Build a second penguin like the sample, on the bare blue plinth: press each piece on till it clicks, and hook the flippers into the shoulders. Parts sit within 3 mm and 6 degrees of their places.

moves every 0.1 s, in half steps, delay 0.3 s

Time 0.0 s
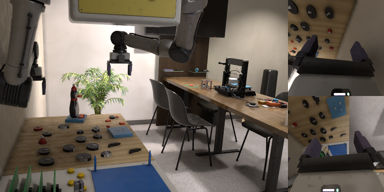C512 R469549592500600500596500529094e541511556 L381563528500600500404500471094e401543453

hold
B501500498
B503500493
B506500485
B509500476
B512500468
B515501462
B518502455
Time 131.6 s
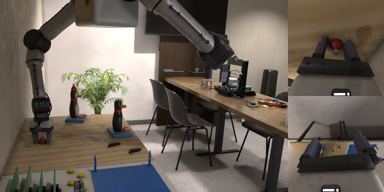C512 R588549579500600500546500411094e565511501 L381629556500600500400500498042e366511592

L500494500
L505468503500506500500
L515438508500512500500e473470543
L543418521500524500500e476470569
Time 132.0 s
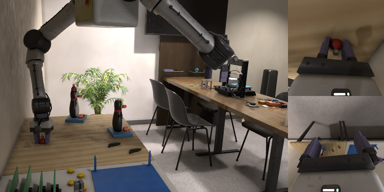C512 R588549579500600500546500411094e565511501 L381629556500600500400500498036e366511592

L573414535500536500500e489478586
L596418545500542500500e504492588
L603426547500542500500e515504583
L607430548500542500500e525512578
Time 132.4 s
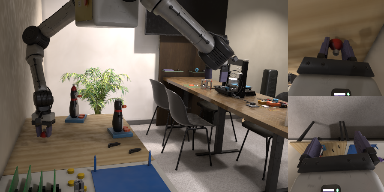C512 R588549579500600500546500411094e565511501 L387616558500600500401500511036e362505604

L608432550500542500500e533518572
L610434552500544500500e540522568
L610436552500542500500e545528562
L612442551499542498500e553534555
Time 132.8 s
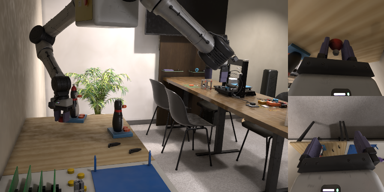C512 R588549579500600500546500411094e565511501 L408600568499600500408500539036e366507621

L615448552499542498500e560538551
L617452554500542500500e570540549
L618454556500542500500e577542544
L618456556502542499500e584542545
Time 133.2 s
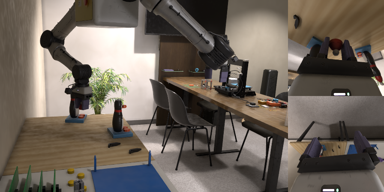C512 R588549579500600500546500411094e565511501 L430588578500600499424500565036e377513633

L614458555502542499500
L598464545500536500500
L576472534500526500500
L543484519500514500500
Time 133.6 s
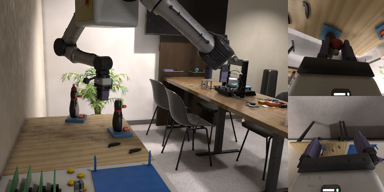C512 R588549579500600500546500411094e565511501 L454578590500600500447500585036e394521642

hold
hold
hold
hold
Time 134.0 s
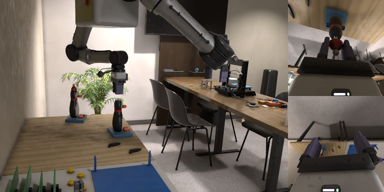C512 R588549579500600500546500411094e565511501 L468573596500600500462500592036e403524645

hold
L498514501500502500500
L498528499
L498532499
L499528498
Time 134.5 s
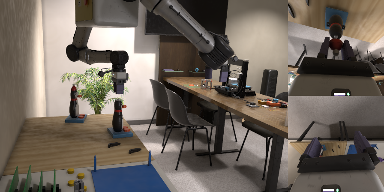C512 R588549579500600500546500411094e565511501 L468573596500600500462500592036e403524645

L500522500
L500518500
L500512500
L500508500
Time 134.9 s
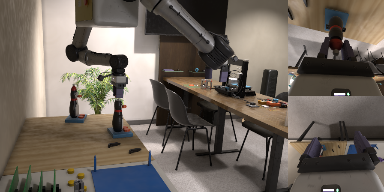C512 R588549579500600500546500411094e565511501 L467579596500600500462500593036e402525644

hold
L498510499
hold
hold
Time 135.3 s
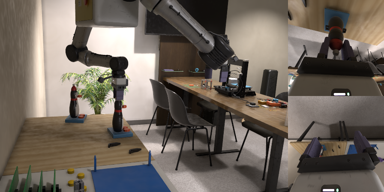C512 R588549579500600500546500411094e565511501 L468581596500600500462500593036e402525643

L500502500
L500494500500502500500
L501486502500514500500
L501482502500530500500
L501488502500554500500
L502494499500572500500
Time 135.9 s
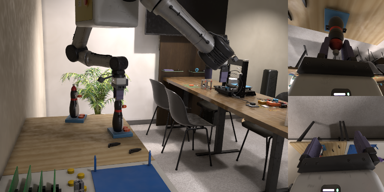C512 R588549579500600500546500411094e565511501 L468579596500600500466500594036e403525644

L502498499500582500500e539486543
L500498500498586501500
L500498500500586500500
L500498500500586500500
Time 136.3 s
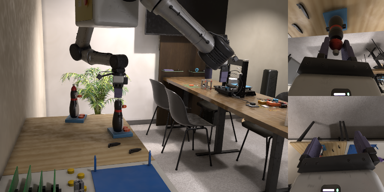C512 R588549579500600500546500411094e565511501 L468578596500600500512500599036e409523651

L499498498500586500500
L500498500500586500500
L500498500500584500500
L500498500498586501500
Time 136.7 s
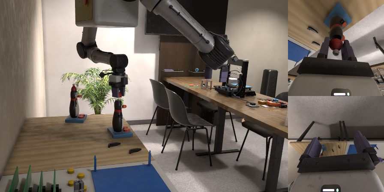C512 R588549579500600500546500411094e565511501 L468577596500600500568500573036e416520658

L500498500498586501500
L500498500500586500500
L500500500500586500500
L500500500500586500500
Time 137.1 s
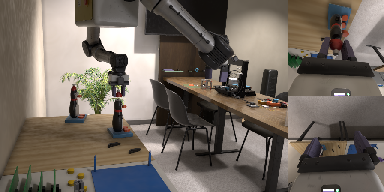C512 R588549579500600500546500411094e565511501 L468577596500600500598500521036e423517663

L501498502500586500500
L500498500500586500500
L500498500500586500500e545486518
L500498500500584500500
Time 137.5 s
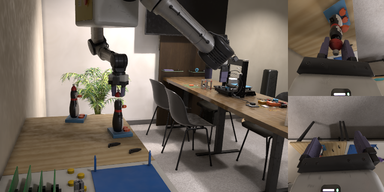C512 R588549579500600500546500411094e565511501 L468577596500600500592500460036e430515667

L500498500500578500500
L499498498500564500500
L500500500500538500500
hold
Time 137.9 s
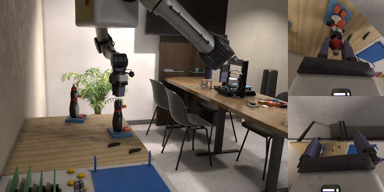C512 R588549579500600500546500411094e565511501 L468576596500600500554500416036e439512670

L500500500500502500500
hold
L500500500
hold
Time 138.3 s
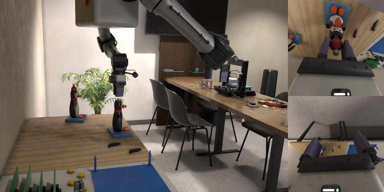C512 R588549579500600500546500411094e565511501 L468576596500600500538500408036e441511670

L501506502
L502518499500502500500
L502524499
L500520500
L500514500
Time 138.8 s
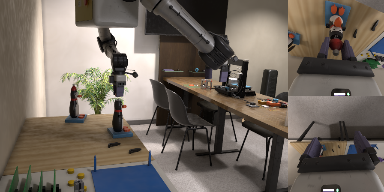C512 R588549579500600500546500411094e565511501 L468577596500600500538500408036e441511670

L500510500
L500506500
hold
hold
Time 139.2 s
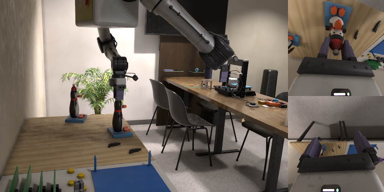C512 R588549579500600500546500411094e565511501 L468581596500600500538500407036e441512669

L500502500
hold
L500504500
L500512500
L500518500
L500520500
L498522501
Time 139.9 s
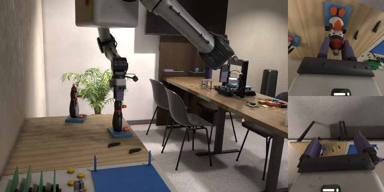C512 R588549579500600500546500411094e565511501 L468582596500600500537500407036e441512669

L498524501
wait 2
L500512500
L500502500500500500510
L500500500
hold
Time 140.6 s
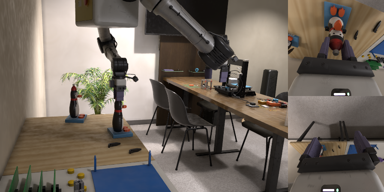C512 R588549579500600500546500411094e565511501 L468582596500600500537500407036e441512669

hold
hold
L500500500
L500496500
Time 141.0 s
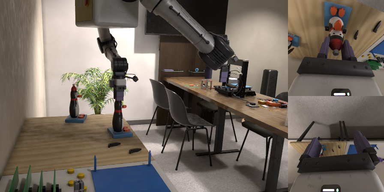C512 R588549579500600500546500411094e565511501 L468582596500600500537500407043e441512669

L500468500
L500436500
L501420502
L501424502
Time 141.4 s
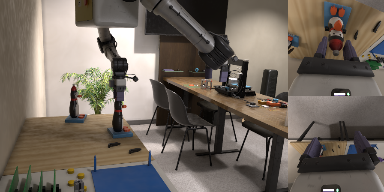C512 R588549579500600500546500411094e565511501 L468581596500600500537500407046e441512670

L500452500
L500482500
hold
L500500500
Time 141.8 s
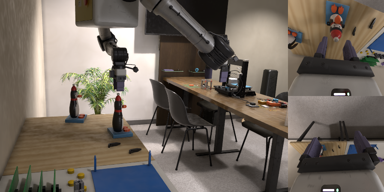C512 R588549579500600500546500411094e565511501 L468566596501600500537499407046e441508673

B500499499
B499495491
B498488475
B496479457
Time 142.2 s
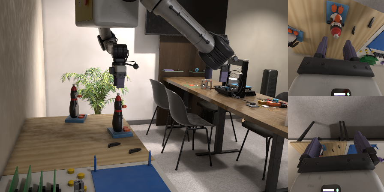C512 R588549579500600500546500411094e565511501 L468565596500600500537500407046e442508673

B495472443
B496467434
B498465430
B500466433
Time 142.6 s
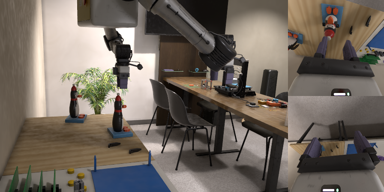C512 R594549557500600500536500407094e563511482 L476565587500600500527500404046e458508666

B501470442
B501477455
B502486472
B501496489
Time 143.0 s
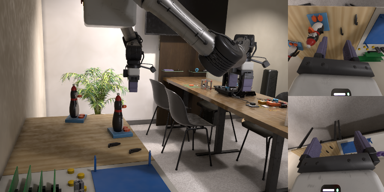C512 R600549518500600500518500402094e555511450 L490565569500600499508499400046e487508651

hold
hold
hold
hold
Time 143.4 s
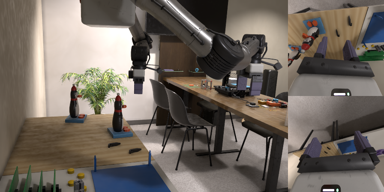C512 R601549508500600500513500401094e552511442 L494565565500600500503500400046e495508646

hold
hold
hold
L489524497500516500529
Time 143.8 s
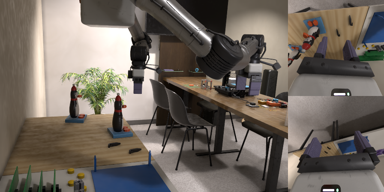C512 R600549508500600500513500401094e553511442 L493565565500600500503500400046e495508646

L475550493500534500500
L459576487500554500500
L452592485500566500500
L448602486500572500500
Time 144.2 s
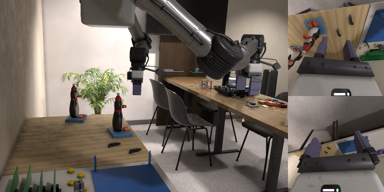C512 R601549508500600500513500401094e553511442 L491570564500600500492500400046e495510645

L450604485500574500500
L450606485500574500500
L452606487500574500500e505544446
L454604486500572500500e478546452
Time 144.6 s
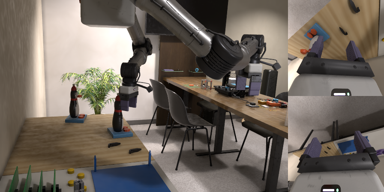C512 R601549508500600500513500401094e553511442 L481590561500600500445500416075e497517637

L455600488500570500500e470546454
L460586491500560500500e484536452
L473566493500546500500
L486534496500524500500
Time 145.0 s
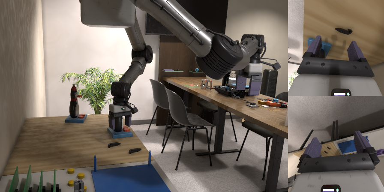C512 R600549508500600500513500401094e553511442 L471612559500600500411500455075e495527626

L495512497500508500500
hold
hold
L502516499
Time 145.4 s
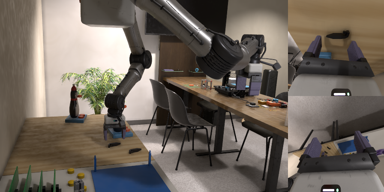C512 R601549508500600500513500401094e552511442 L467621557500600500403500475075e495530620

L502532499
L500536500
L500528500
L500520500
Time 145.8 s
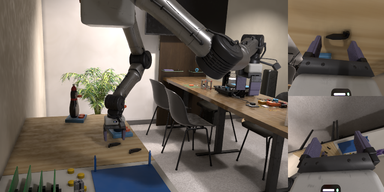C512 R601549508500600500513500401094e552511442 L467624557500600500403500475075e495531618

L500512500498500501460
L500506500498500501460
L501502502500500500460
L500500500500500500460
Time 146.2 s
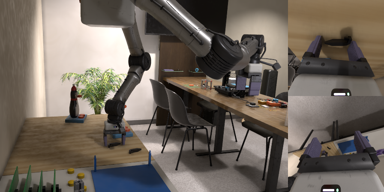C512 R601549508500600500513500401094e552511442 L467629557500600500403500475075e494533616

L499498498500500500460
L500500500500500500490
L500496500500498500490
L501482502501492498490
